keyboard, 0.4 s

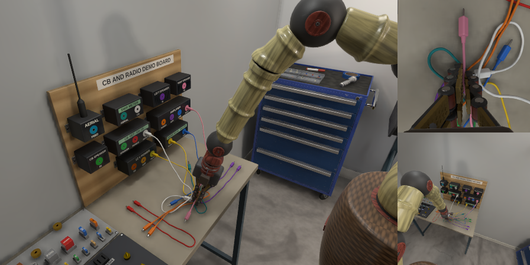R -2 710 702, -25 96 12, -91 -28 31, 1. Camera 743, 0 52 86, 100 -1 0

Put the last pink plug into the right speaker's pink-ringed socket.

> d1 z22
